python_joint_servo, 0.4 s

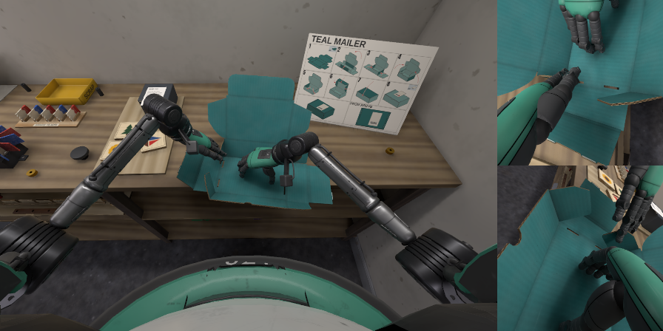R joints 19 25 -38 96 53 -64 -39, 413 -36 877, 1 1 -100, 31 95 2, 83, tips 15 -2 124, 21 96 125, 3 97 126, -12 97 122, -28 97 106. L joints 27 30 -34 102 40 -91 -16, 429 158 937, -18 35 -92, -57 72 39, 28, tips 55 -104 74, 30 -145 95, 1 -148 108, -18 -145 97, -40 -123 85. Torso joints 391. Base. Head -1 55. Camera 76 -1 1438, 57 -1 -82, -2 -100 0
right.servo_j([0.335, 0.436, -0.662, 1.675, 0.934, -1.122, -0.684])
right.gripper.move(0.083)
right.move_thumb(0.015, -0.002, 0.124)
right.move_index(0.021, 0.096, 0.125)
right.move_middle(0.003, 0.097, 0.126)
right.move_ring(-0.012, 0.097, 0.122)
right.move_little(-0.028, 0.097, 0.106)
left.servo_j([0.467, 0.527, -0.599, 1.782, 0.704, -1.586, -0.288])
left.gripper.move(0.028)
left.move_thumb(0.055, -0.104, 0.074)
left.move_index(0.030, -0.145, 0.095)
left.move_middle(0.001, -0.148, 0.108)
left.move_ring(-0.018, -0.145, 0.097)
left.move_little(-0.040, -0.123, 0.085)
torso.move(0.391)
base.move(0.000, 0.000, 0.000)
head.move(-0.020, 0.955)

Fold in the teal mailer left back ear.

right.servo_j([0.338, 0.429, -0.672, 1.652, 0.934, -1.125, -0.696])
right.move_thumb(0.013, 0.001, 0.125)
right.move_index(0.021, 0.097, 0.125)
right.move_middle(0.005, 0.102, 0.126)
right.move_ring(-0.013, 0.097, 0.122)
left.servo_j([0.355, 0.658, -0.461, 1.951, 0.875, -1.595, -0.339])
left.gripper.move(0.029)
left.move_index(0.024, -0.145, 0.094)
left.move_middle(0.011, -0.154, 0.101)
